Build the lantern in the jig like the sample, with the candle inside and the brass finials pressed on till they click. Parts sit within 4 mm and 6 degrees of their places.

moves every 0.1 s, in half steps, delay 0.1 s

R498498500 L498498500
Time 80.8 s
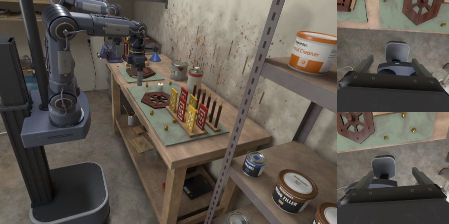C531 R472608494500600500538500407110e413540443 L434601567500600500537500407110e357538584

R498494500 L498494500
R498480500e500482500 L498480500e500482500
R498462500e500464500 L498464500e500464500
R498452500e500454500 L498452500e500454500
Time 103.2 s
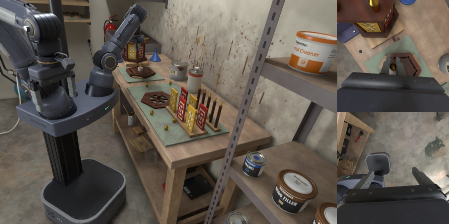C531 R420595403500600500453500412110e353527444 L454627689508594533597500476015e462547597

hold
hold
hold
L498506500
L498514500
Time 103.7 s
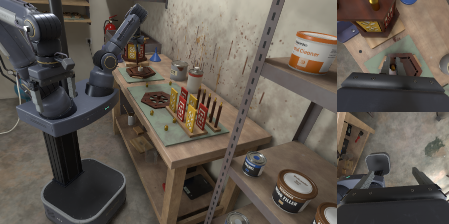C531 R420595403500600500453500412110e353527444 L454628689508594534597500477015e462547597

L498520500
L500520500
L500520500
L498518498
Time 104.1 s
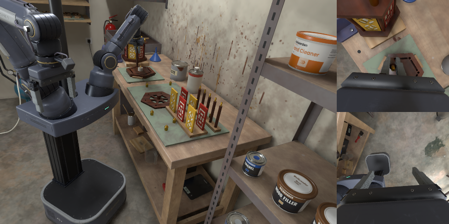C531 R420595403500600500453500412110e353527444 L454632689508594533597500477015e463549598

L498518500
L498514500
L498508500
hold
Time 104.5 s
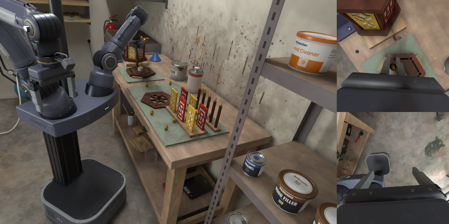C531 R420595403500600500453500412110e353527444 L454636689508594533597500477015e463550599

hold
L498498498500500500515
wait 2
L500498500
hold
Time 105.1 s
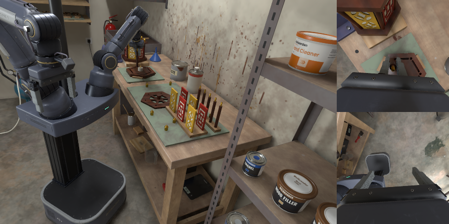C531 R420595403500600500453500412110e353527444 L454636689508594533597500477030e463550599

hold
L498496498
L498486498
L498470500
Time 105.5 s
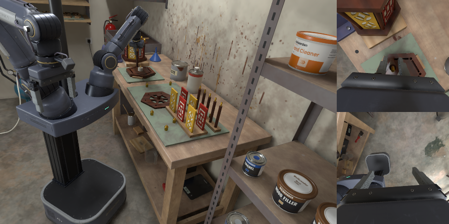C531 R420595403500600500453500412110e353527444 L454635689508594533597500477030e463550599

L498440500
L500418496
L507408482500504500500
L518414465500508500504
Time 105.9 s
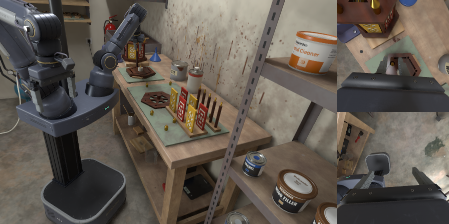C531 R420595403500600500453500412110e353527444 L455620688508594533597500476030e460544594

L532434438500514500500e466446438
L544452415500520500500e441436426
L553474399498524500500e396430433
L553490395498526500500
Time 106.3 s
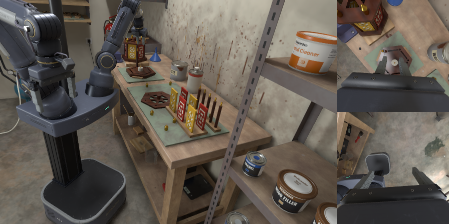C531 R420595403500600500453500412110e353527444 L464609672512594532593501464034e446531580

L555498397498528500500
L555502399500528500500
L555498401500526500500
L555498397500526500500
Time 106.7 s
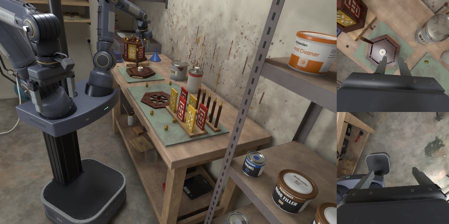C531 R419595403500600500453500412110e353527444 L476609651519594529584500446034e418526578

L555500397500526500500
L557502394500526500500
L555502397498526500500
L555500399498526500500
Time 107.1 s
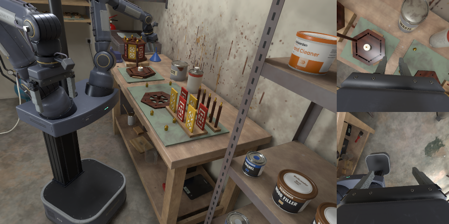C531 R419595403500600500453500412110e353527444 L488609629524594525572500431034e411527577

L555500397498526500500
L555502395498526500500
L557502396498526500500
L557500398500526500500
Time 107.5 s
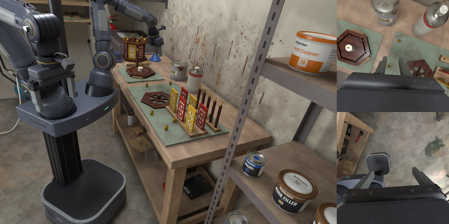C531 R419595403500600500453500412110e353527444 L500610608528594520558500419034e412527579

L559500400500528500500
L560500404498526500500
L562500404498526500500
L565500402500526500500
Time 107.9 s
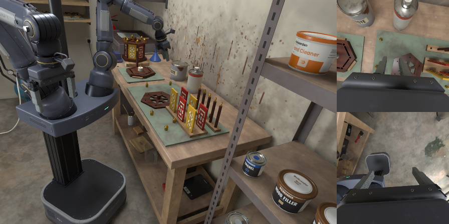C531 R419595403500600500453500412110e353527444 L513610587531594514542500409034e422527580

L564502404500526498500
L566500406498526498500
L568500406498528500500
L572500409500528500500
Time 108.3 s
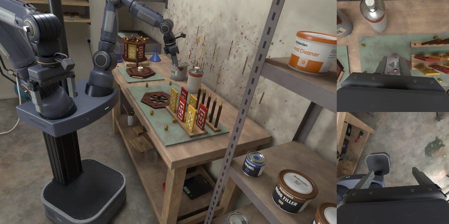C531 R419595403500600500453500412110e353527444 L528610567533594508523500403034e437527577

L574500413500526498500
L574500415500526498500
L576500417500526500500
L580504417498526500500
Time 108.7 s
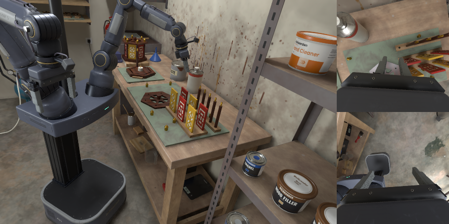C531 R420595403500600500453500412110e353527444 L544611548534594502504500400034e454531571

L577518421498524498500
L571532428500522498500
L554552445500518498500
L534564466500512498500
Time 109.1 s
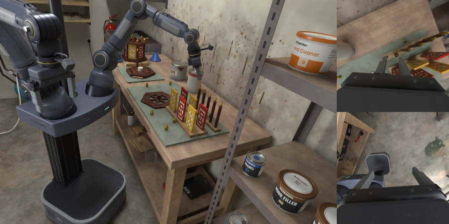C531 R420595403500600500453500412110e353527444 L560618533533594496488500401034e470538563

L515554487
L504534496498502500500
L498518502
L498506502
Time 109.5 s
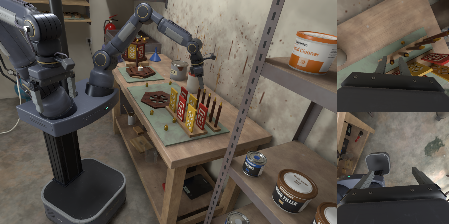C531 R420595403500600500453500412110e353527444 L562626531533594494485499401034e475541562

hold
hold
L498508502
L500522500
L500538500
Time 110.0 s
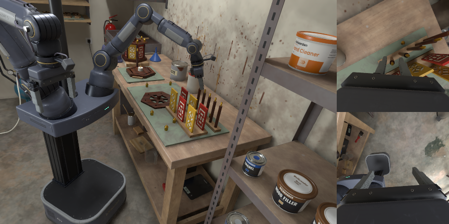C531 R420595403500600500453500412110e353527444 L562628531533594494485499401034e476542562

L500548502
L498542502500500498500
L496528502
L496512500
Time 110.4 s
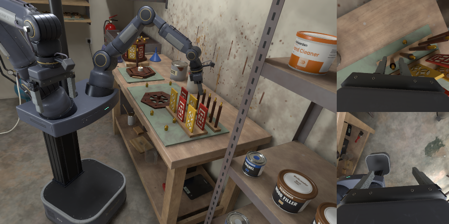C531 R420595403500600500453500412110e353527444 L562637531534594495485500401034e478544561

hold
hold
L498498500500500500466
hold
hold
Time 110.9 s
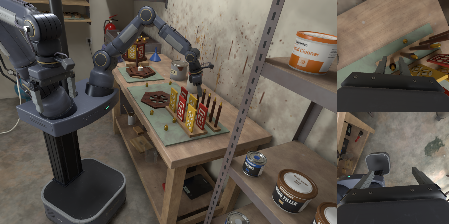C531 R420595403500600500453500412110e353527444 L562638531534594495485500401034e478545560

hold
hold
hold
L498496500
L498486500
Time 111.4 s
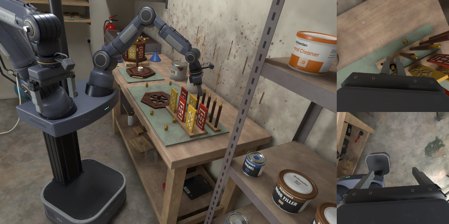C531 R420595403500600500453500412110e353527444 L562638531534594495485500401015e478545560

L498474502500500500500
L498466504
L493464512500498500500
L480470537500490500500
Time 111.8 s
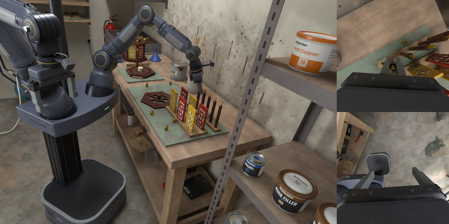C531 R420595403500600500453500412110e353527444 L562633531534594495485500401015e476542561

L466478564500484500500
L454486585500480500500
L448492597500476500500
L443494602500476500500
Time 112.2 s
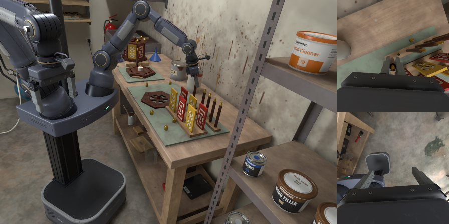C531 R420595403500600500453500412110e353527444 L554629545535594499497500400015e466536568

L443494602500476502500
L445494603500474502500
L445496603500474500500
L445496601502476500500
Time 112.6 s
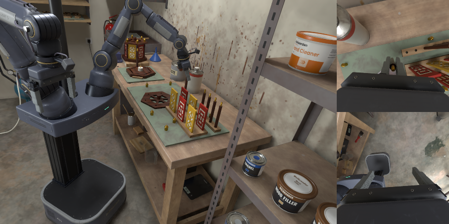C531 R420595403500600500453500412110e353527444 L543628567534594505516499401015e455532574

L441494602502476500500
L443494602500474500500
L443494602500474500500
L445494601500476500500
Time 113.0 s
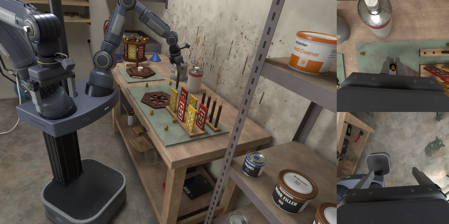C531 R420595403500600500453500412110e353527444 L531627588533594511533499406015e445529577

L443494602500476500500
L443494602500474500500
L443494600502474502500
L443494602502474500500
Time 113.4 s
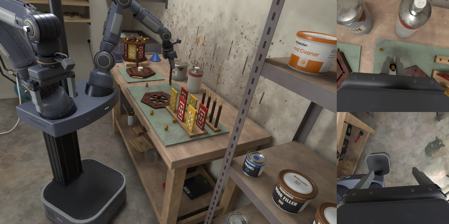C531 R420595403500600500453500412110e353527444 L519626610530594517550499413015e439528578

L445496601500476500500
L445494601500476500500
L443494600500476500500
L443494598500476500500
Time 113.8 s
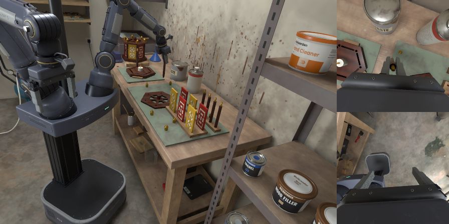C531 R420595403500600500453500412110e353527444 L507625631526594522565500424015e439528579

L443496602500474500500
L443494602502474500500
L443494598502476500500
L443494598502476500500
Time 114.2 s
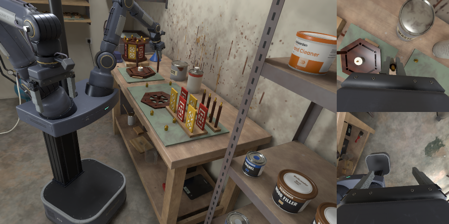C531 R420595403500600500453500412110e353527444 L495625652522594526577500437015e444531581

L443496602500476500500
L443496600500474500500
L443496598500474500500e527534546
L448502589502478500500
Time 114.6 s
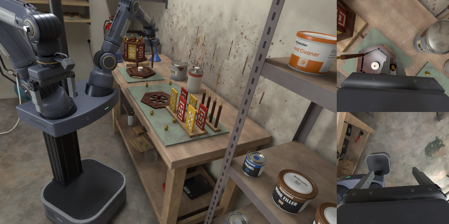C531 R420595403500600500453500412110e353527444 L484624673516594529588500452015e452537590

L457510571502482500500
L473516544
L487518519500496500500
L496512504
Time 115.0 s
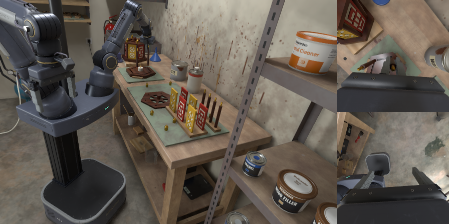C531 R420595403500600500453500412110e353527444 L476627686513594531592500461015e455543596

L498506500500498500500
hold
L500498498
hold
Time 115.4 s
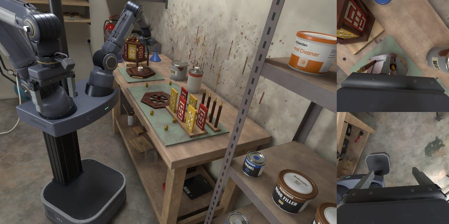C531 R420595403500600500453500412110e353527444 L476628686513594531593500462015e455543597

hold
L498504500
L498512500502500500500
L498518500
L500520500
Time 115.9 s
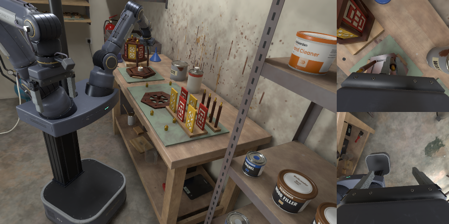C531 R420595403500600500453500412110e353527444 L476630687513594532593500462015e455544597

L498520500
L498520498
L498518498
L498514498
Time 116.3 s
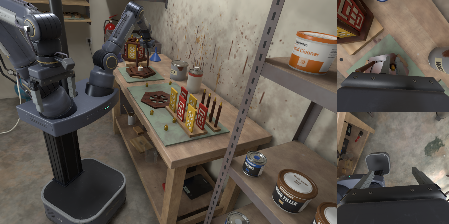C531 R420595403500600500453500412110e353527444 L476635687513594532593500462015e456545598

L498506500
L498502500
hold
hold
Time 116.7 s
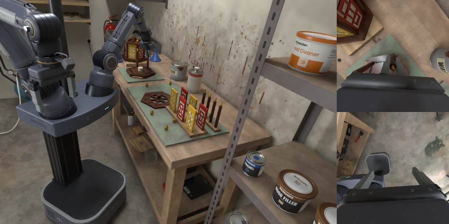C531 R420595403500600500453500412110e353527444 L476636687513594532593500462015e457545599

L498498498500500500515
hold
hold
hold
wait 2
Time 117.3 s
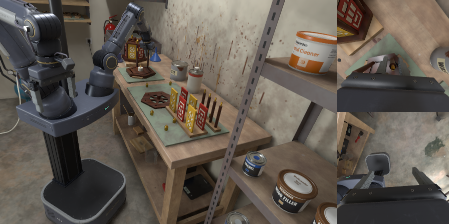C531 R420595403500600500453500412110e353527444 L476636686513594532593500462030e457545599

L498496500
L498486500
L498470500
L500442498
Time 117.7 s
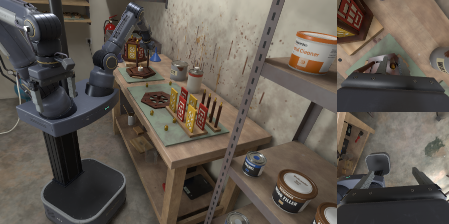C531 R420595403500600500453500412110e353527444 L476634687513594532593500462030e456545598

L500418496
L507410484500504498500
L514418469500508500504
L530432442500514500500
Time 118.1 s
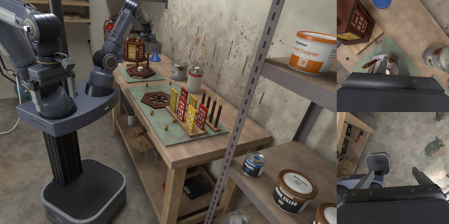C531 R419595403500600500453500412110e353527444 L478617684514594532592500460030e452538592

L541450419500520500500
L548472403500522500500
L553486399500524500500
L555494397498524500500
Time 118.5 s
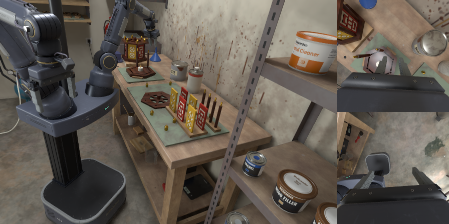C531 R419595403500600500453500412110e353527444 L488609665519594530584500446034e442530582

L555498397498524500500
L553500397500524500500
L553502397500526500500
L553500397498526500500
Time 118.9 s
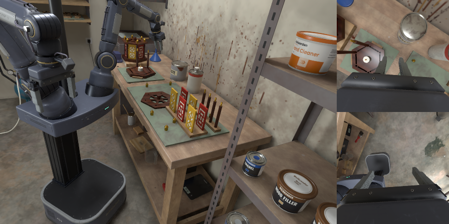C531 R419595403500600500453500412110e353527444 L500609644524594526573500432034e433527577

L553502399498524500500
L553500399500524500500
L553500397500526500500
L553500397498526500500
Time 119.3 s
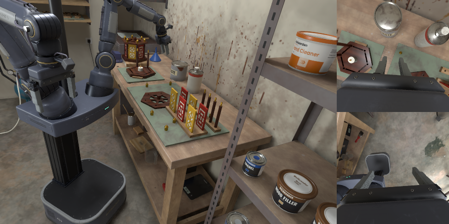C531 R420595403500600500453500412110e353527444 L512609622528594521560501420034e430526577

L553502399498524500500
L553500397500524500500
L553500399500524500500
L553500397498524500500
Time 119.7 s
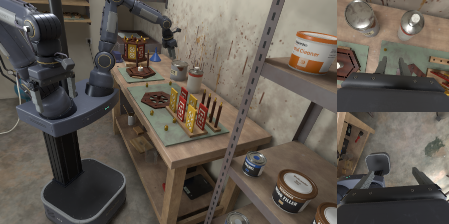C531 R420595403500600500453500412110e353527444 L523610601531594516545501410034e433527578

L553500399498524500500
L553500397500526500500
L551500397500526500500
L551500397500526500500
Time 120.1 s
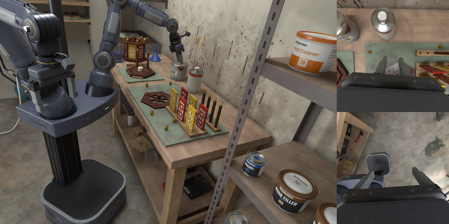C531 R420595403500600500453500412110e353527444 L535610579533594510527501404034e442528577

L551500399498524500500
L553500399498524500500
L553500399500524498500
L551500397500526498500
